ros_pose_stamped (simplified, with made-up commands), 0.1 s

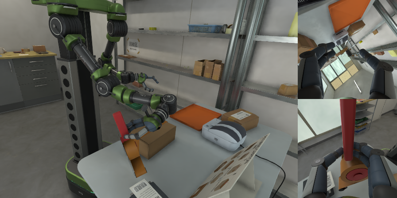R 566 -385 258, -70 -59 -41, -64 77 -1, 15, tips 0 -15 144, 12 18 147, -12 17 146. L 388 267 255, 90 14 -42, 18 75 63, 60, tips 0 39 145, 12 -38 146, -12 -38 147. Base. Camera 900 -872 666, -40 83 -39, 89 45 4
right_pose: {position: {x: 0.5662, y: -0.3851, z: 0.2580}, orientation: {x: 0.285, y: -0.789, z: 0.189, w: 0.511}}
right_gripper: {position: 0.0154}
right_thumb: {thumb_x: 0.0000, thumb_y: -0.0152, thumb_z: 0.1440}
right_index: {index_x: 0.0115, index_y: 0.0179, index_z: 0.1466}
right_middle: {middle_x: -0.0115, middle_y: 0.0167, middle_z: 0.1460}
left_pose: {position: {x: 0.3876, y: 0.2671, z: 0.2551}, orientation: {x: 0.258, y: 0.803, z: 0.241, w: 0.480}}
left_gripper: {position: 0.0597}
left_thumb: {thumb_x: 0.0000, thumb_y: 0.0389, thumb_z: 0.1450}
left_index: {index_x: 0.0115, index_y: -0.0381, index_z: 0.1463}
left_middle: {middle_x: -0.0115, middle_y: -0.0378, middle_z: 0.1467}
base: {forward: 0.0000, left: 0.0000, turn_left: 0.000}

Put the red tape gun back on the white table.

right_pose: {position: {x: 0.5668, y: -0.3836, z: 0.2542}, orientation: {x: 0.287, y: -0.790, z: 0.187, w: 0.509}}
right_gripper: {position: 0.0004}
right_thumb: {thumb_x: 0.0000, thumb_y: 0.0119, thumb_z: 0.1300}
right_index: {index_x: 0.0115, index_y: -0.0100, index_z: 0.1336}
right_middle: {middle_x: -0.0115, middle_y: -0.0072, middle_z: 0.1337}
left_pose: {position: {x: 0.3876, y: 0.2671, z: 0.2551}, orientation: {x: 0.257, y: 0.803, z: 0.240, w: 0.481}}
left_thumb: {thumb_x: 0.0000, thumb_y: 0.0391, thumb_z: 0.1450}
left_index: {index_x: 0.0115, index_y: -0.0388, index_z: 0.1466}
left_middle: {middle_x: -0.0115, middle_y: -0.0376, middle_z: 0.1468}
base: {forward: -0.0001, left: 0.0002, turn_left: 0.000}
